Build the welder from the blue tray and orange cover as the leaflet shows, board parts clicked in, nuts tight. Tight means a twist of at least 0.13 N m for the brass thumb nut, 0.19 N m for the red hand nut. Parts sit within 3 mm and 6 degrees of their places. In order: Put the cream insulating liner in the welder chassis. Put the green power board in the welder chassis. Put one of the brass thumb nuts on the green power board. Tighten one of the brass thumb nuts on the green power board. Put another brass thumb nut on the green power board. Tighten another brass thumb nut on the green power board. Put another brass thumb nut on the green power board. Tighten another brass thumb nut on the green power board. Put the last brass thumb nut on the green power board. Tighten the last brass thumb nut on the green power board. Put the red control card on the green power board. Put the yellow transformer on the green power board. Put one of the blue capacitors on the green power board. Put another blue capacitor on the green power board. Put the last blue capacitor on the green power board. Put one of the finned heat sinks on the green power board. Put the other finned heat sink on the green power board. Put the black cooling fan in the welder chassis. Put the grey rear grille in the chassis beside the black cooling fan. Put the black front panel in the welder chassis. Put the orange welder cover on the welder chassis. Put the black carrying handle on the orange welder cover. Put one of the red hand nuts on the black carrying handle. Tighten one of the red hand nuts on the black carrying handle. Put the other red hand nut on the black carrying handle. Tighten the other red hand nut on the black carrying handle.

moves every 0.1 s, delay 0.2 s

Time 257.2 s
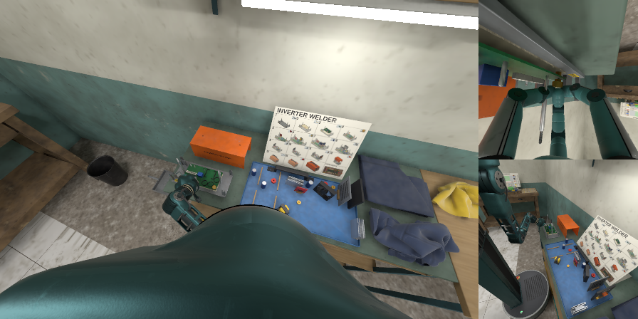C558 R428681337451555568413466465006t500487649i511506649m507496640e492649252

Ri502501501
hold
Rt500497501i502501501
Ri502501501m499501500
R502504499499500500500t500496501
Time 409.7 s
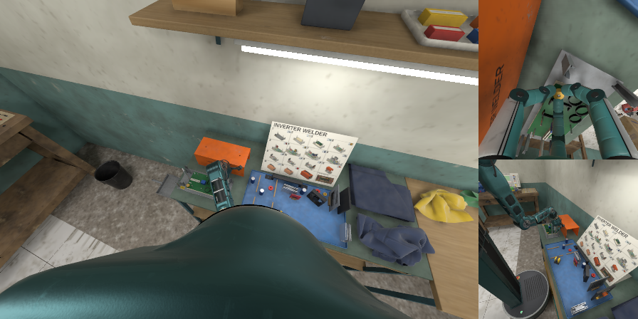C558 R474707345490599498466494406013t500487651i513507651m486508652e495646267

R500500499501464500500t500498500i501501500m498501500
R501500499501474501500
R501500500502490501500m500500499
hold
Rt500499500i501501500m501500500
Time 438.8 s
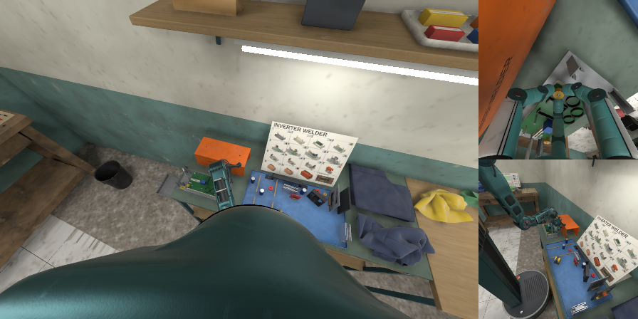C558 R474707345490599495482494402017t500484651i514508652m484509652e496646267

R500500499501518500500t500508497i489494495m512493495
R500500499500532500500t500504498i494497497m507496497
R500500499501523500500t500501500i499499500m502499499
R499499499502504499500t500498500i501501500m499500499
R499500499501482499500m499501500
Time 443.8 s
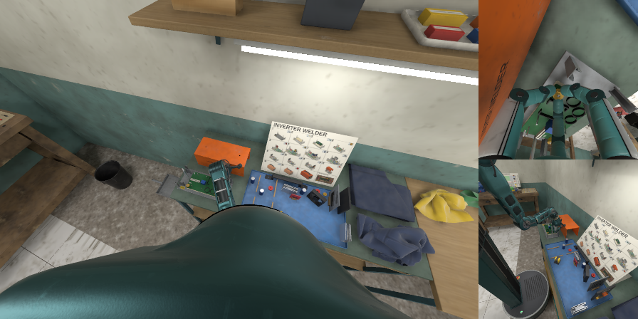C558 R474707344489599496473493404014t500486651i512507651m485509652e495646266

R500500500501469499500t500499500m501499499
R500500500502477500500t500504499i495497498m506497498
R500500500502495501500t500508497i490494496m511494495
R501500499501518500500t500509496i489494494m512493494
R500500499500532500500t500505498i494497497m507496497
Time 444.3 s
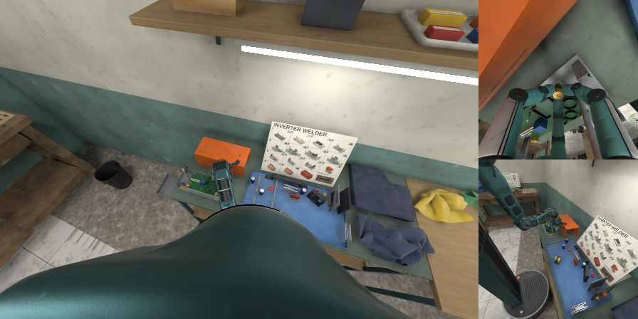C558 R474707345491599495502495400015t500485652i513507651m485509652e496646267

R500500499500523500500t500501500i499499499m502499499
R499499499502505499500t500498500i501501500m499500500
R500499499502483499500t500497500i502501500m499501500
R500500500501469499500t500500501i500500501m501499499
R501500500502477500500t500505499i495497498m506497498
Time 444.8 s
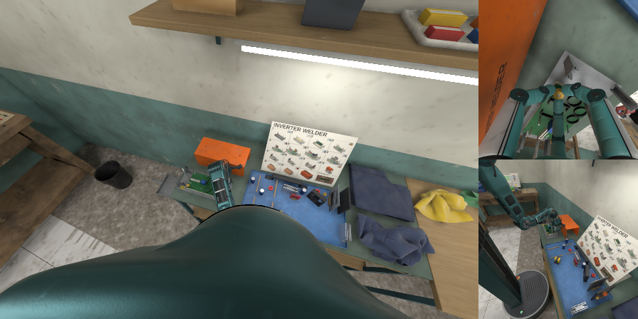C558 R474707345490599496476494403016t500485652i514508652m484509652e495646266

R501500500502495500500t500509497i490494496m511494495
R500500499501518500500t500509495i489494494m512493494
R500500499500532500500t500505498i495497498m507496497
R500500499500523500500t500501499i499499499m502499499
R499499499502505499500t500498501i501501500m499500500
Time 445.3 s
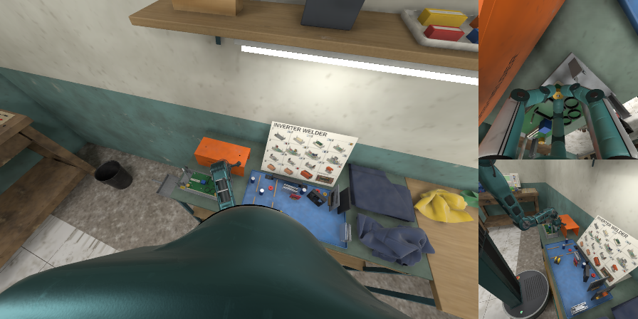C558 R474707345490599496484494402013t500487652i512507651m485509652e496646266

R499500499502483500500t500498501i502501500m499501500
R500500500501468500500t500501500i499500500m501499500
R501500500502477500500t500504498i494497498m506497498
R501500500502496500500t500508496i490494495m511494495
R500500499501518500500t500508496i490494495m512493494
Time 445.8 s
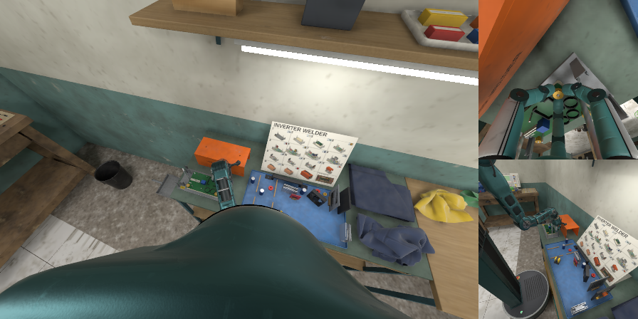C558 R474707345491599494499494400016t500485652i513508652m484509652e496646267

R500500499500531500500t500504498i495497498m507496497
R500500499500523500500t500501500i499499500m502499499
R499499499501505499500t500499500i501501500m499500500
R499500499502482499500t500498500i501501500m499501500
R500500500502468500500t500499500i501501500m503498500
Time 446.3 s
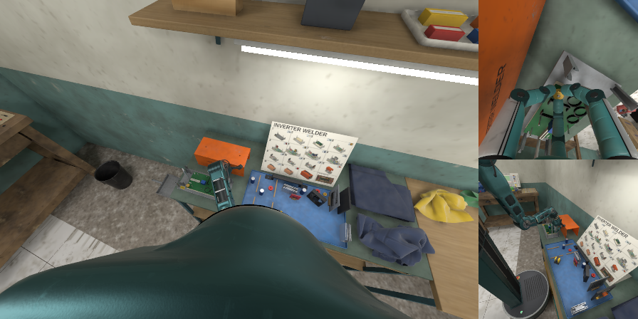C558 R474707345489599497471494405014t500486652i512507652m484509652e495646266

R501500500501477500500i499500500m502499499
R501500500502496500500t500505498i494496497m507496497
R500500499501518500500t500509496i489494494m511494494
R500500499500532500500t500505498i494496497m507496496
R500500500501524500500t500505498i494497497m509495495
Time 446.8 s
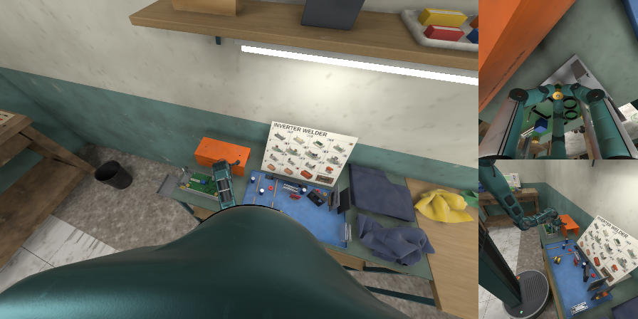C558 R474707345491599495496495400014t500485652i512507651m484509652e496646266

R499499500t500506497i493496496m511494494
Rt500505498m510494495
Ri492496496m511494495
Rt500504498i493496497m508495496
Rt500501499i498499499m503498499
R500499500502496500500t500499500i501500500m499500500
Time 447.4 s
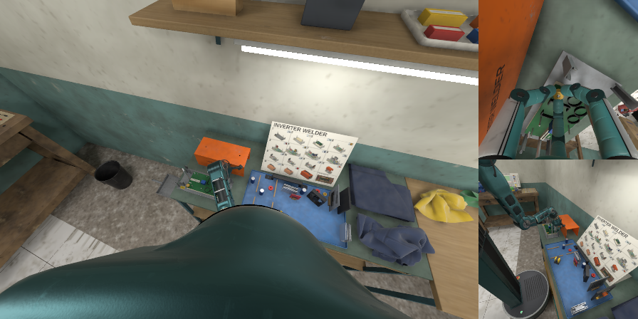C558 R474707345490599497470494405013t500487651i512507651m485509652e495646267

R500500500501480500500t500499500i501501500m499501500
R500500500501468500500t500499500
R500500500502476500500
Rm499500500
hold
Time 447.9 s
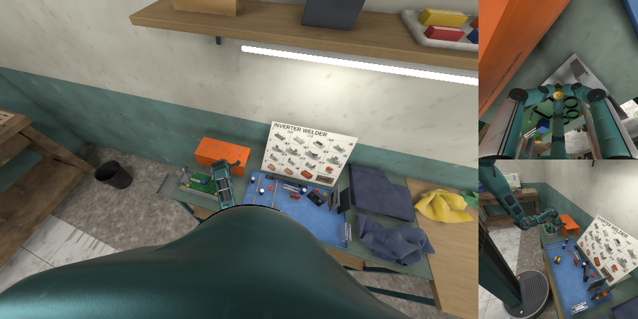C558 R474707345491599494500494400017t500485652i514508652m483510652e496646267

hold
hold
R499500499500501500500t500498500i502501500
R499500498500502500500m501500500
Rt500499500
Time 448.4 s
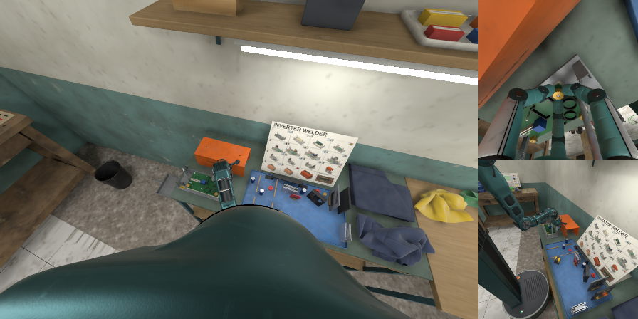C558 R474707345491599495503495400017t500485652i514508652m483510652e497646266

R499500499t500498500i501501500
Rt500498500i502501500m499500500
Rt500497501i502501501
Rt500501501i499499501m502499500
Rt500501500i498499500m503498499
R500500500501505500500t500505498i493496497m508495497
R500500499500520500500t500501500i499500500m500500501
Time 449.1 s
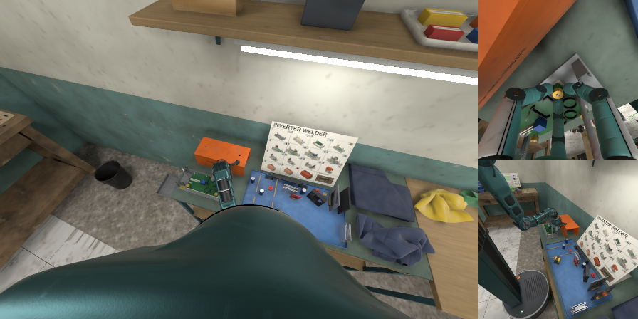C558 R474707344491599495502495400021t500481652i516509653m483510652e496646266

R499500499500532499500t500501500i498499500m501499500
R499500499501524499500i501500500
R499500499502505499500t500498500i502501500m500500499
R499500499502482499500t500497501i503502501m498501500
R500500499501468499500t500501500i501500500m501499500
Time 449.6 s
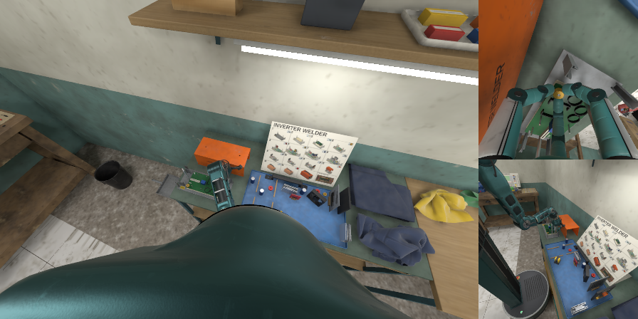C558 R474707344489599497470494405017t500483652i514508652m485509652e495646266

R502500499501477499500t500503499i496497498m504498498
R502500499502496500500t500507497i490494496m509495496
R501500499502518501500t500509495i487492493m513493493
R500500499501532500500t500505497i493496496m508495496
R500500499501523500500t500501500i499499499m503498499
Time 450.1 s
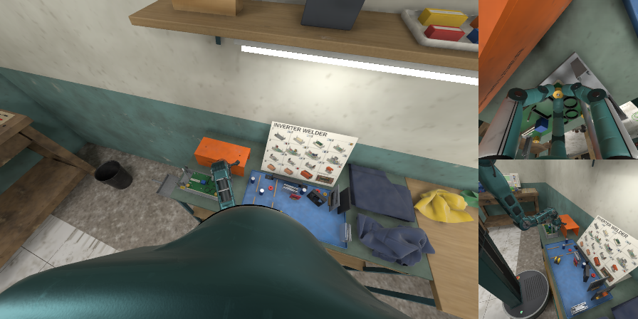C558 R474707344491599494498494400015t500484651i513508651m486508651e496646266

R500500499502505499500t500498501i502501500m499500500
R500500499502483499500t500497501i502501500m499501500
R500500499502468500500t500499501i500500501m501500500
R501500499502477500500t500504499i494497498m506497498
R501500499502495500500t500508497i489494495m511494495
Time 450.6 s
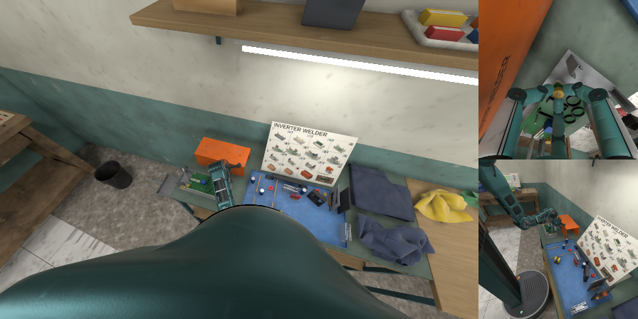C558 R474707345491599495487494401018t500483652i515509651m485508652e496646267

R501500499501517500500t500509495i488493493m513493493
R501500499501532500500t500506497i491495495m509495495
R500500499502524500500t500501499i498499499m503498498
R500499499502505499500t500498501i501501501m499500500
R500499499502482499500i502501500m498501500
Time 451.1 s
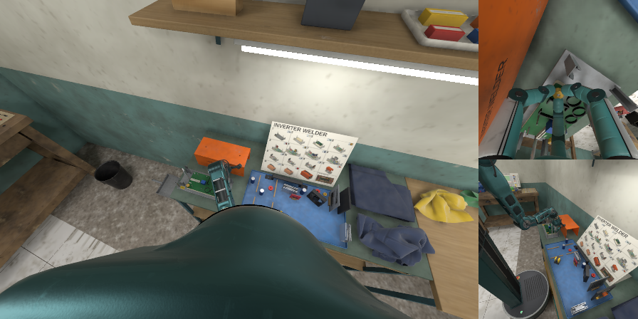C558 R474707344490599496471493404013t500485651i513507651m487508651e495646266

R501500500502468500500i499500500m501500500
R502500499501477501500t500504498i494496497m506497497
R501500499502495501500t500508496i488493494m511494494
R501500499502517500500t500509496i488493494m513493494
R500500499501532500500t500506498i492495496m509495496
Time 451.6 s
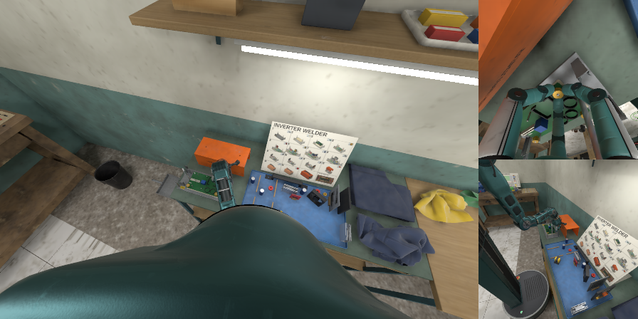C558 R474707344491599494499494400016t500484652i514508651m486508652e496646266

R500499499501524500500t500501500i498499499m503498499
R500499499502505499500t500498500i501501500m500500499
R500500499502482499500t500498500i502501500m499501500
R500500500502468500500t500500501i499500500m501499500
R501500500502477500500t500505499i494496498m506496498
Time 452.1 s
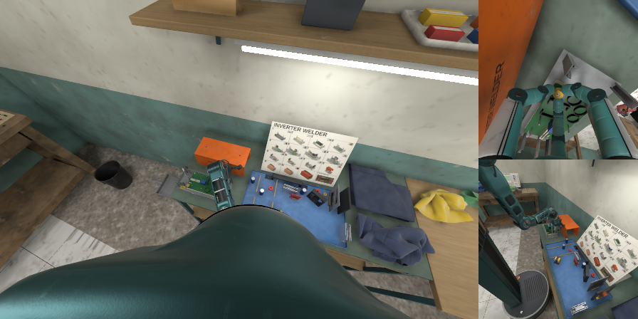C558 R474707344490599496474493404016t500484651i514508651m486508652e495646267

R501500499502496500500t500509496i488493494m512493494
R501500499501518500500t500508496
R500500499501531500500t500505498i493496497m508495496
R500500499502523500500t500501500i498499499m503498499
R500499499502505500500t500499501i501501500m499500500
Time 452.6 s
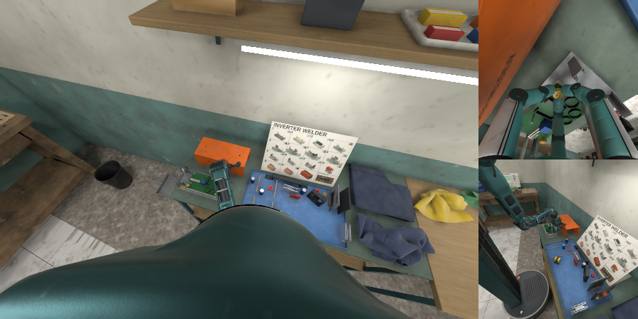C558 R474707344490599495482493402013t500486651i512507651m486508652e496646266

R500500499501483500500t500498500i501501500m499501500
R500500499502468499500t500499501i500500501m500500501
R501500499502477500500t500501500m501499500
R501500499502496501500t500506498i494497497m507496497
R500500499501518500500t500509496i489494494m511493494
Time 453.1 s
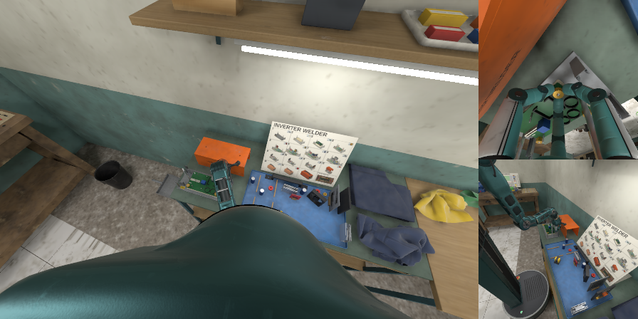C558 R474707344492599494498494400017t500483652i514508652m485509653e496646266

R500500499501531500500t500506497i493496496m508495496
R500500499502523500500t500501500i499499500m502499499
R499499499502505499500t500498501i502501501m499501500
R499499499502482499500t500497501i503502501m498501500
R500500499502468500500t500499500i500500501m500500501
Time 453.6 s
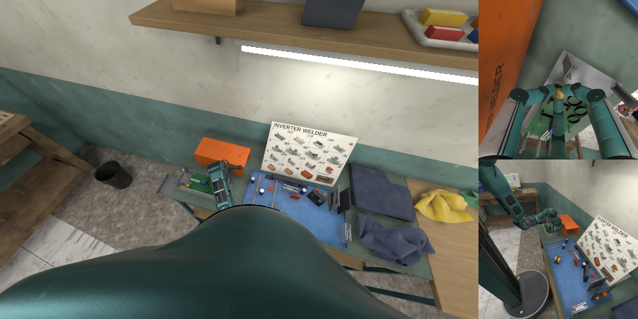C558 R474707344489599497470494405015t500485652i513508652m485508652e495646266

R501500499502477500500m501500500
R501500499502496500500i499499500
R501500499501518501500
R500500499501532501500
R499500499501524500500
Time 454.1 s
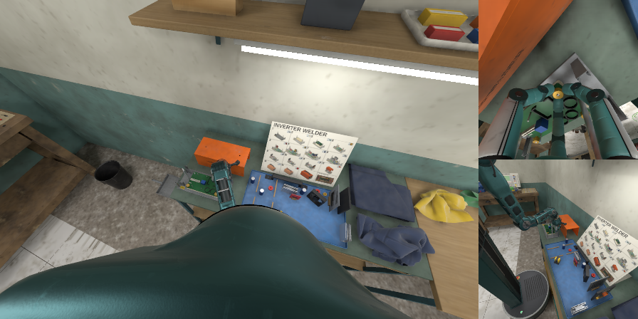C558 R474707344492599495498494400017t500483653i514508653m485509653e496646266

R499500499502509499500
Rm502499500
hold
R500500500500500500500m503499499
hold
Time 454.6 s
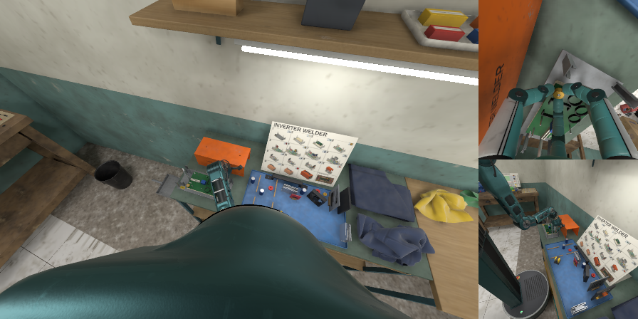C558 R474707345490599498468494405018t500483652i514508653m485509653e495646266

hold
hold
R500500499501499500500t500499500i501501499m501499499
R500500499502495500500t500497500i503502499m499501499
R500500499501481500500m498501499
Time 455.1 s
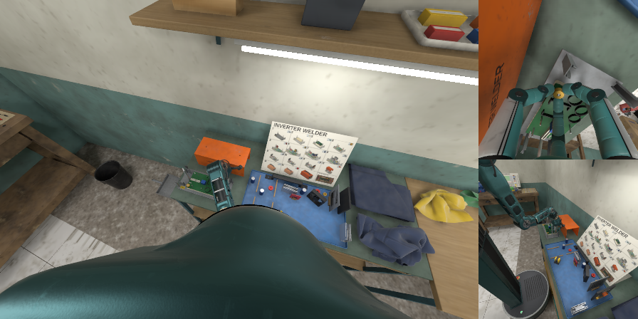C558 R474707345490599497468494405017t500483652i515508653m485509653e495646267

R500500499501468500500i502501500
R501500499502476500500m498501500
hold
R501500499501498501500
hold
